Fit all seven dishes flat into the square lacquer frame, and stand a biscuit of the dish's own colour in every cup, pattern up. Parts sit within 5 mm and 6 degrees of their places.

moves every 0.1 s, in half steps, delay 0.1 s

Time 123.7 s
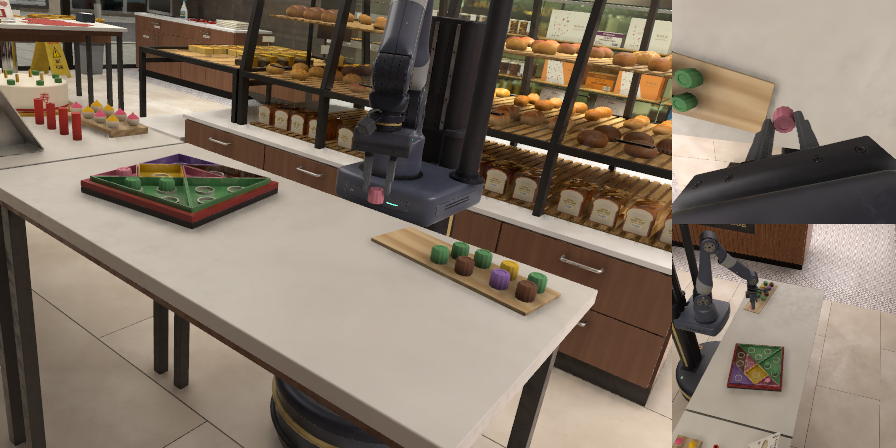C521 R527590531501600500403501523031e541468584

R396502544
R396500544
R396500542
R394500543500500500500
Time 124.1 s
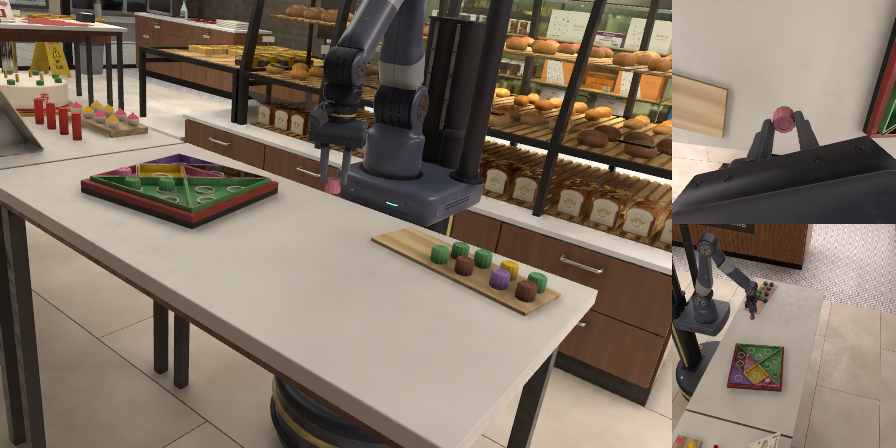C521 R505590540500600500403500523031e535468587

R394502543
R394502543
R396500542
R396500542
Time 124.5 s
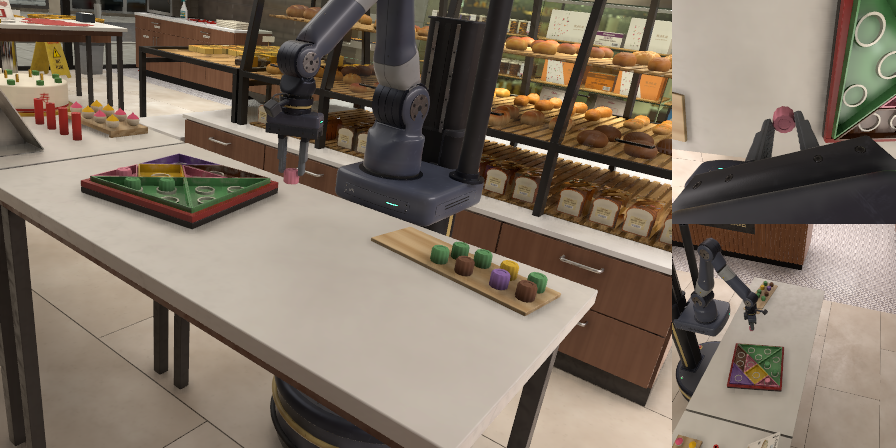C521 R482590549501600499403501523031e526469588

R396502542
R395502541
R395500541
R394500543
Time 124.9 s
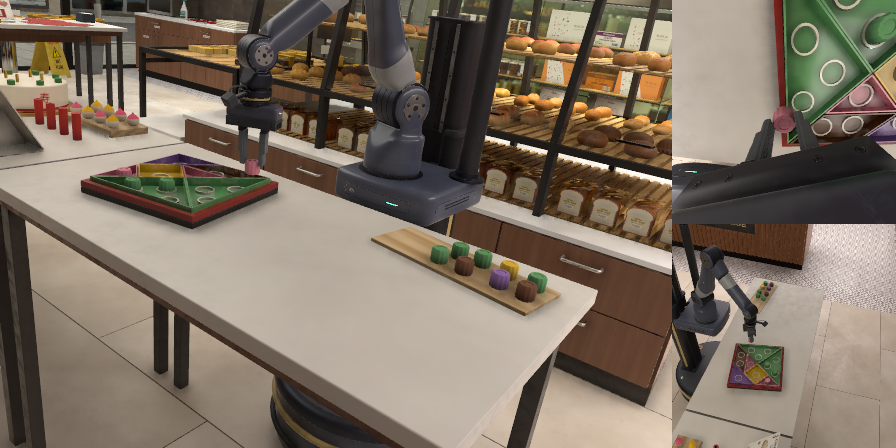C521 R460590559501600500403501523031e515472588

R396502542
R402506538
R412510536
R433518527
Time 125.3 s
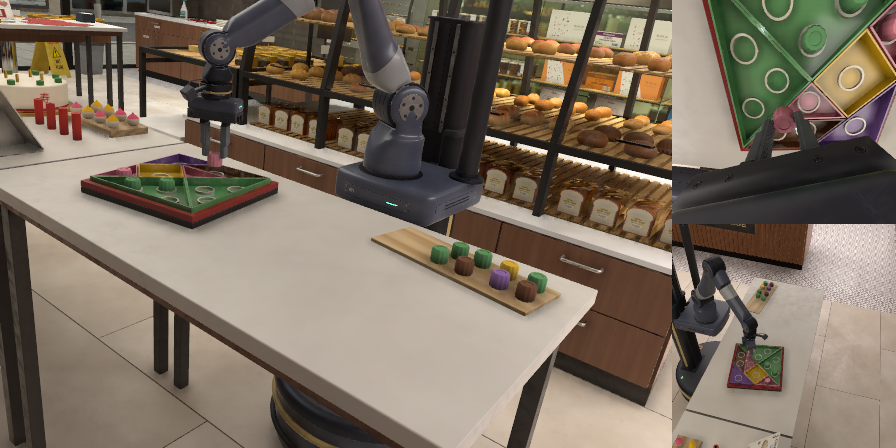C521 R438591568501600500403501523031e501478590

R454522519
R476514509
R494504504
hold
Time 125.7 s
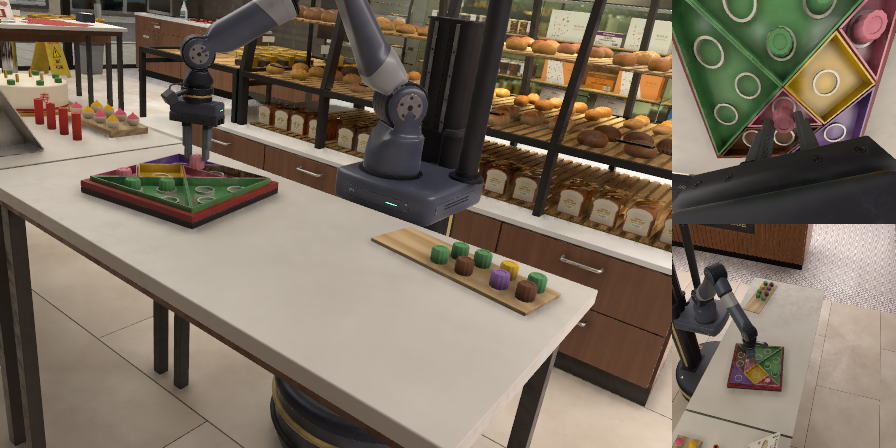C521 R430594571500600500403500523031e493483590

hold
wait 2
R503498499
hold
hold
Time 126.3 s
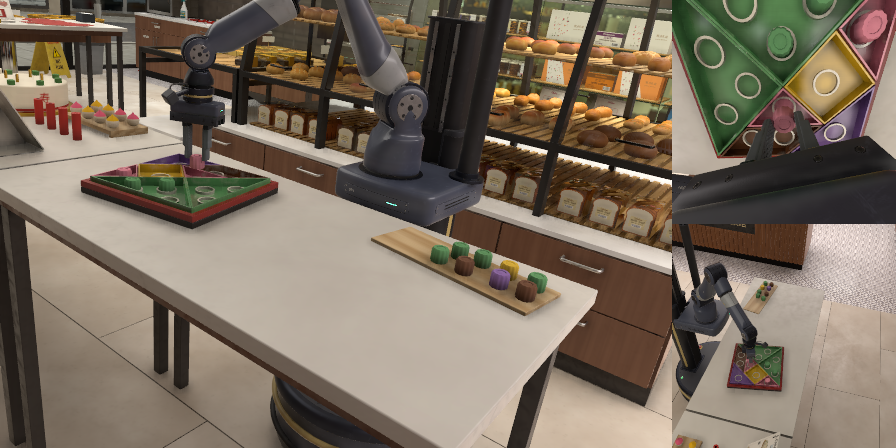C521 R430594571500600500403500523031e493483590

hold
R502512501
R502524501
R500532500
R500530500
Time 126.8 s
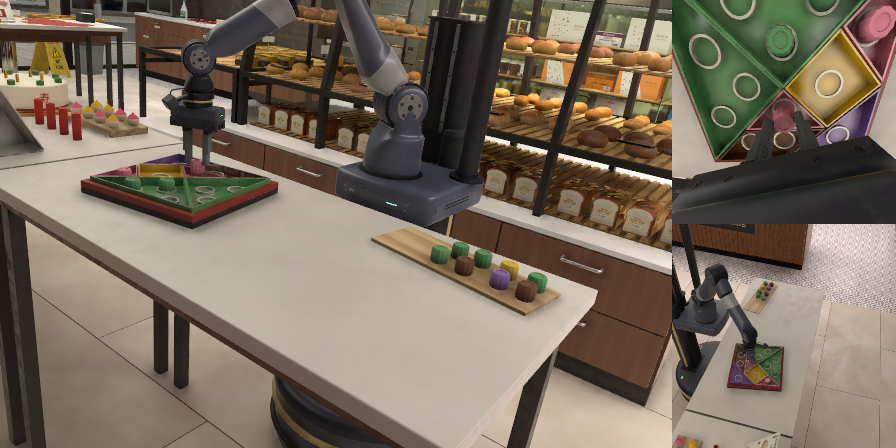C521 R430598571500600500403500523031e492484590

R502524501
R502516501500500500512
R502508501
hold
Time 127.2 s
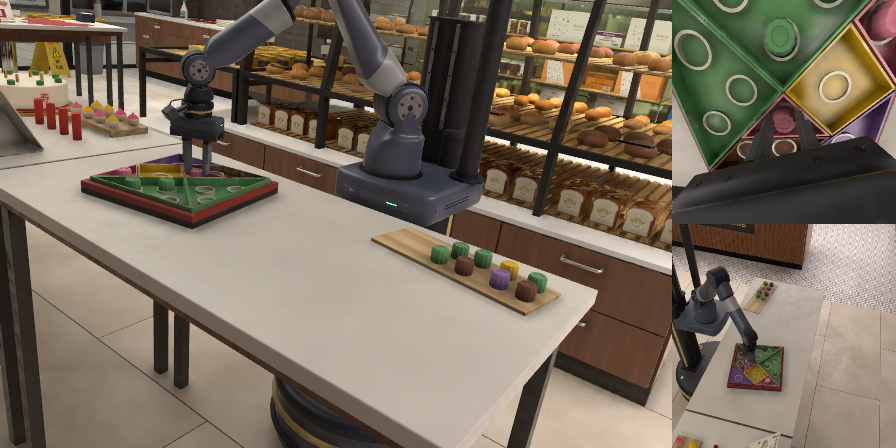C521 R430603571500600500403500523038e489487589

hold
hold
hold
R511472496
R523448488500500500503
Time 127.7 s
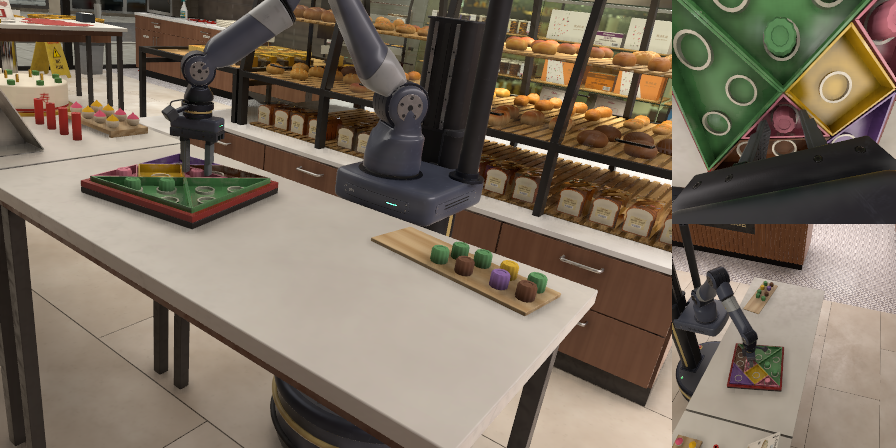C521 R430602571500600500403500523043e489487589

R553454473
R582472457
R597486449
R598494447
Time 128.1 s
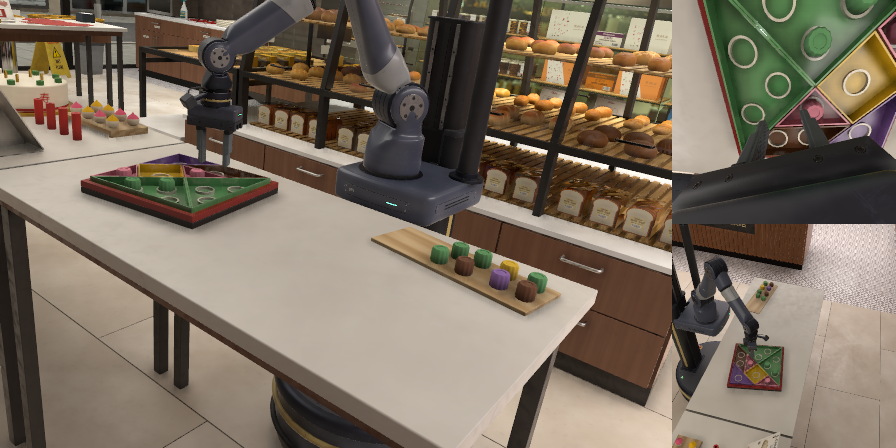C521 R441594565500600500403500523046e500480588

R597498449
R599500450
R596500451
R597498449500498500500
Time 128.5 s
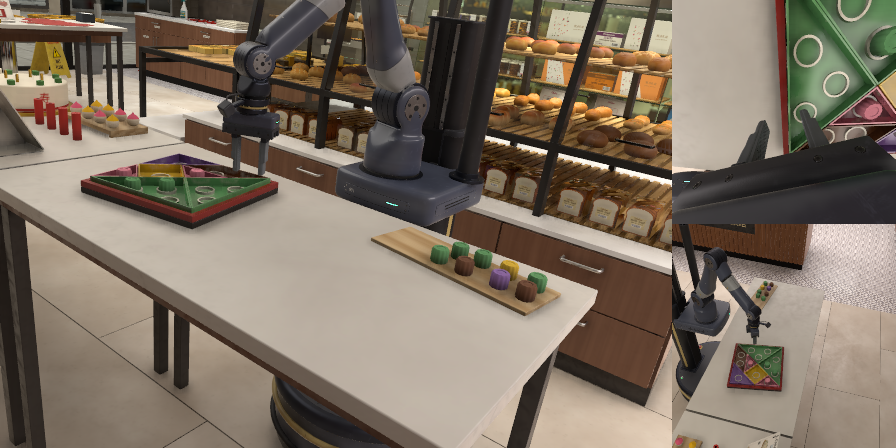C521 R464594552500600500403500523046e512475585

R597498449
R597500449
R595500448
R597498449
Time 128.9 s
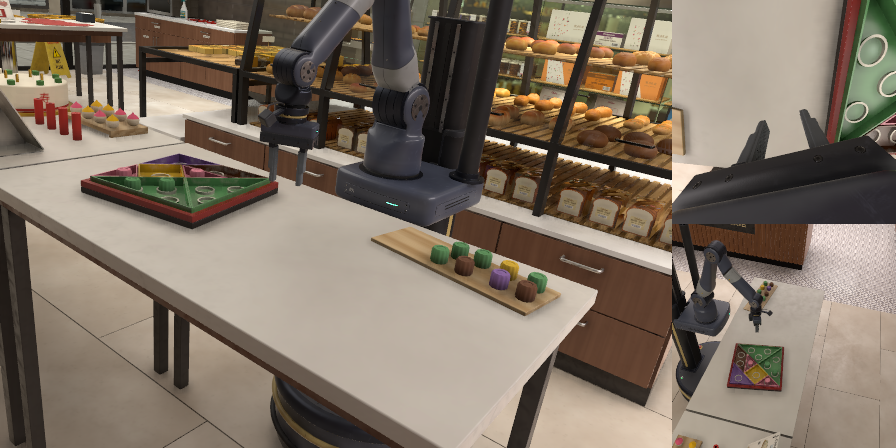C521 R483594542499600501402499522046e522472582

R597500449
R595500448
R595498448
R595498448
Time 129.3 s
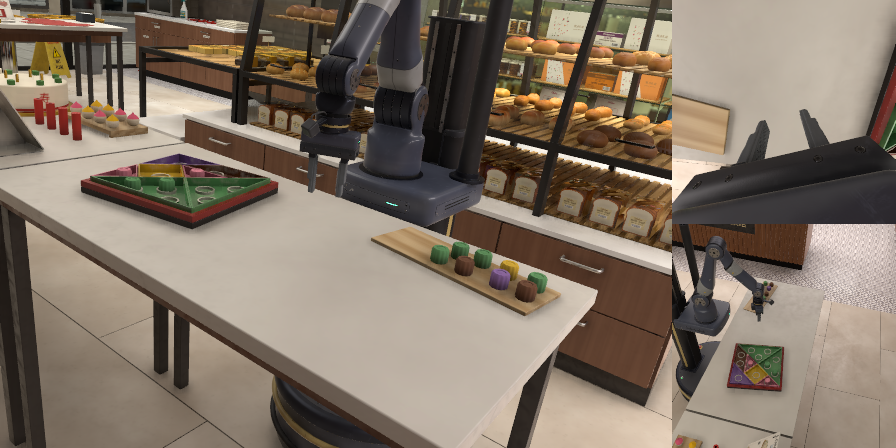C521 R507594528499600501402499522046e530471578

R596500446498498499500
R596500446
R595500448
R596500446
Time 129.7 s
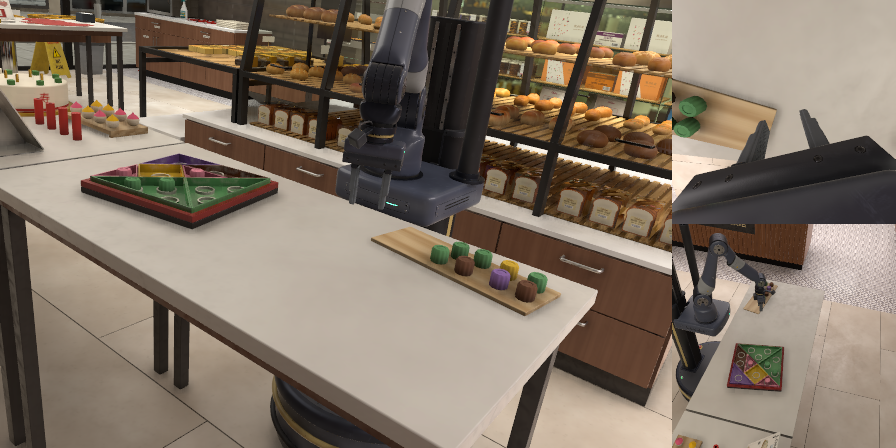C521 R528594517499600500402499521046e538472573

R596500446
R593500447
R590504450
R581510455
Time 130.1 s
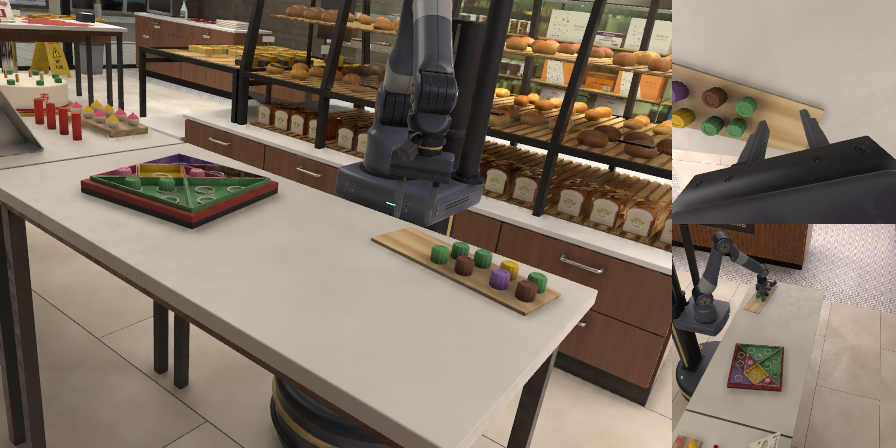C521 R546594506499600500402499521046e546475566

R561518466
R541522477
R520514489
hold
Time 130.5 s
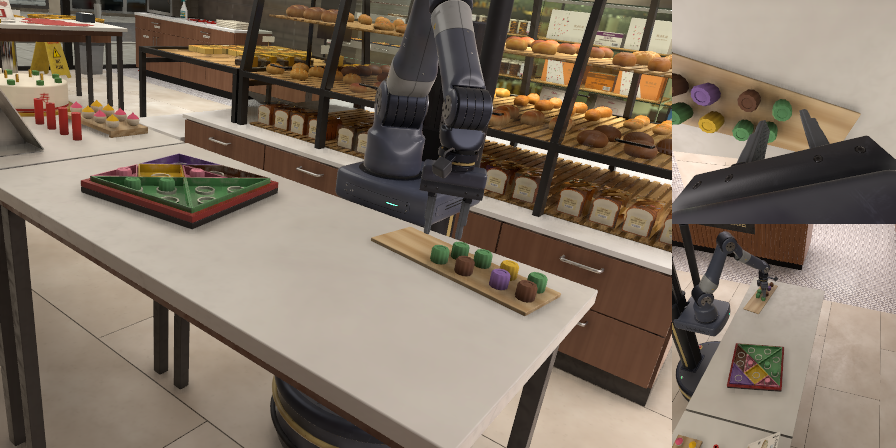C521 R561598498500600500402500521046e552479558

hold
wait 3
R497500501
hold
hold
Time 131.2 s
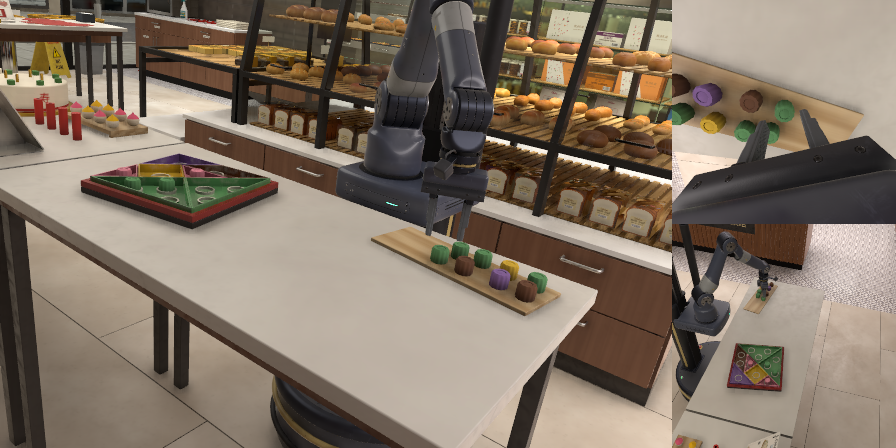C521 R561598498500600500402500521046e552480557

R499498502
hold
R499504502
R498516504
R498524504
R499526502
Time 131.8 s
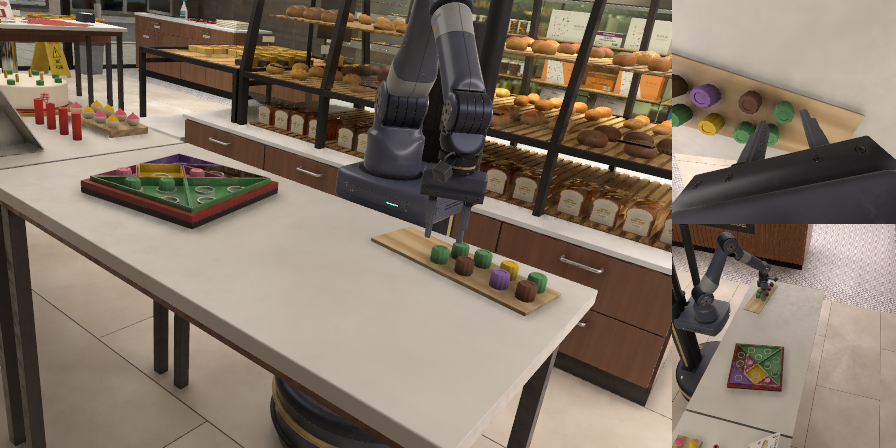C521 R561600498500600500402500521046e552480556

R499524502
R499516502
R499508502
hold
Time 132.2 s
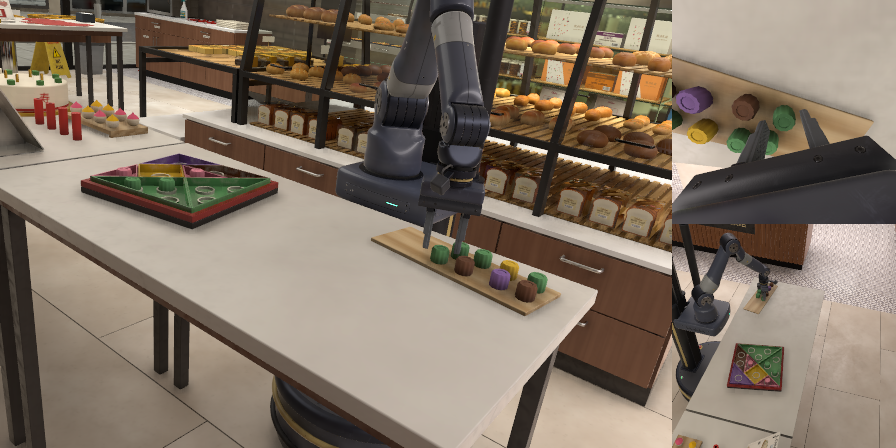C521 R561604498500600500402500521046e553482553

R499500502
R499498502500500500481
hold
hold
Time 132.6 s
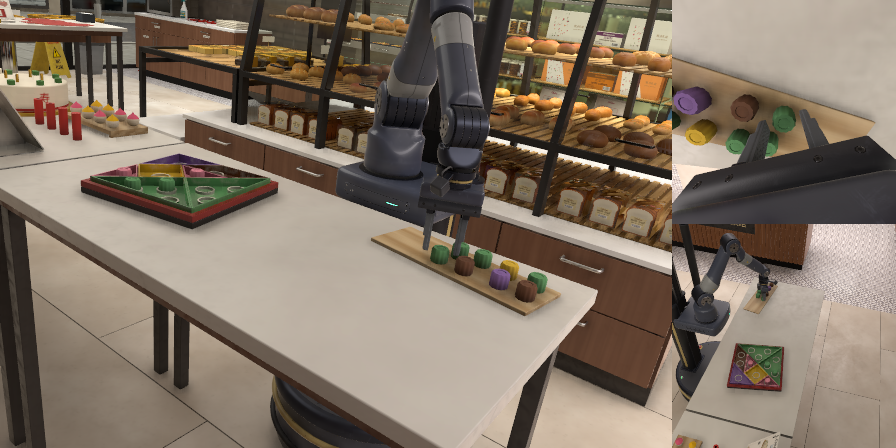C521 R561605498500600500402500521046e553483553

hold
hold
R499500502500500500495
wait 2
R499468502
R492438503
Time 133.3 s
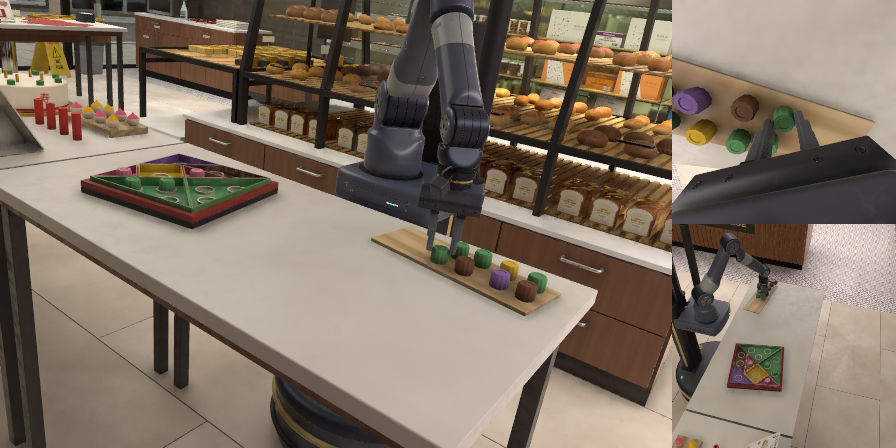C521 R561605498500600500402500521032e553483553

R465430511
R434442517
R410462521
R401482526
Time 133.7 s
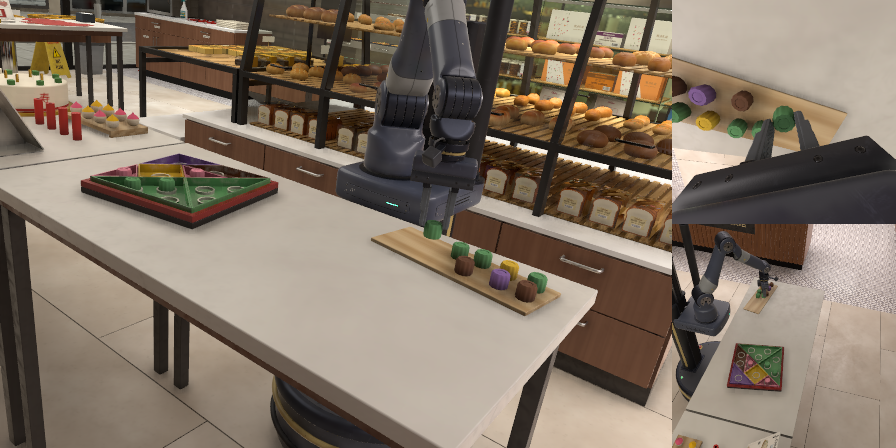C521 R556594499500600500402500521032e549476562

R397494527
R394498528
R392498527
R394500528
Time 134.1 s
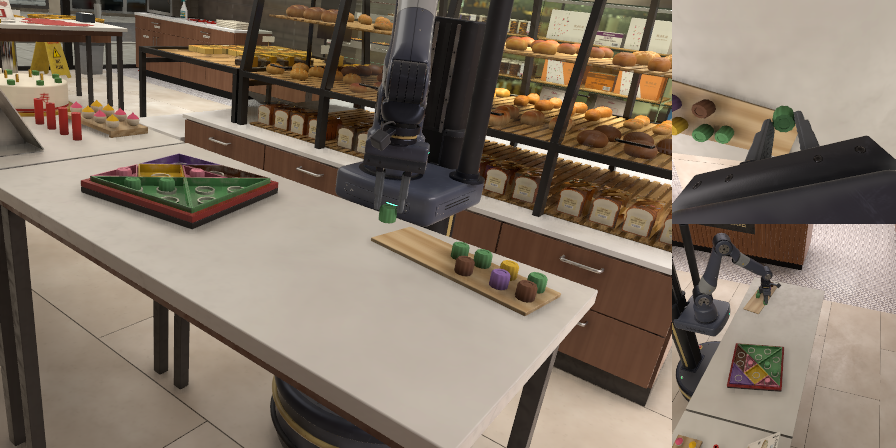C521 R534590505501600500402501521032e540474567

R397500527
R395500526
R395500526
R395500526
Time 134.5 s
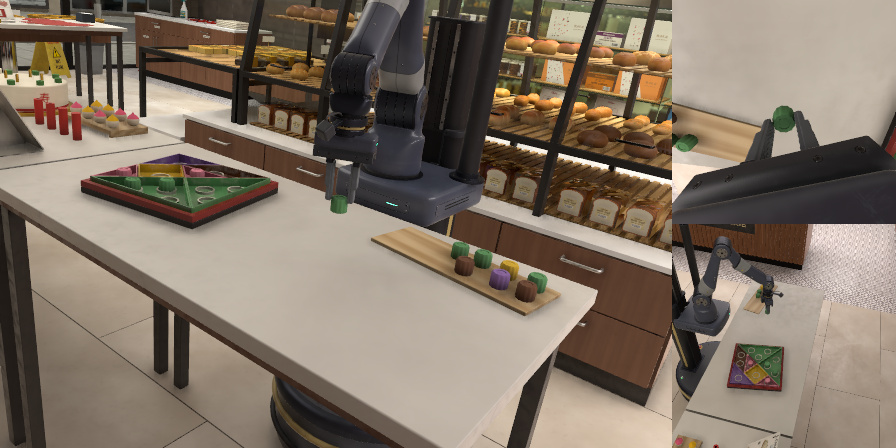C521 R508590511500600500402500521032e531474569

R397498527
R397500527500500500500
R395500526
R395500524
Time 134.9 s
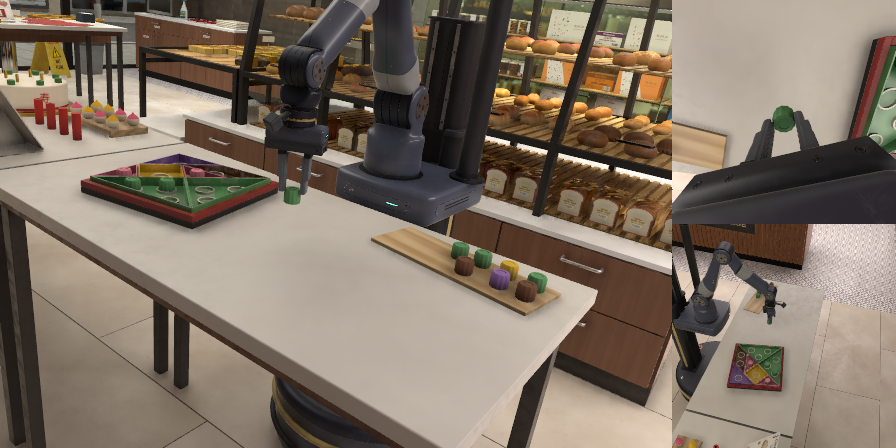C521 R485590517501600500402501521032e521476570

R395500526
R397500527
R397498527
R397498525
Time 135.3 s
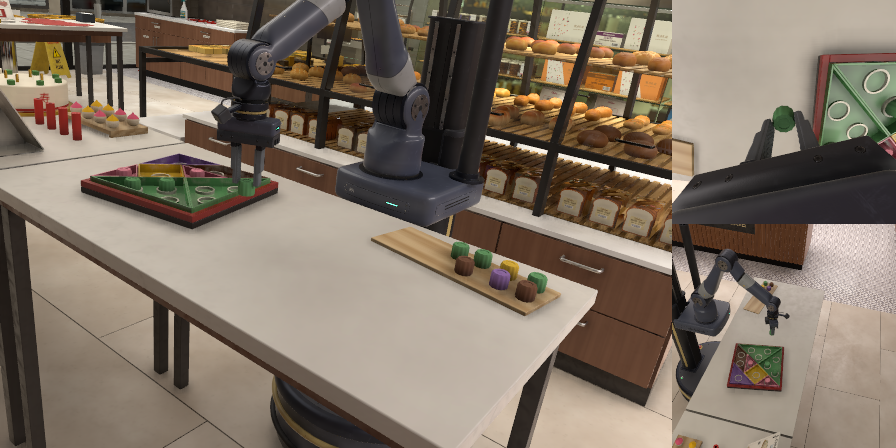C521 R462590523501600500402501521032e510480571

R397500527
R398502527
R402504524
R412508520
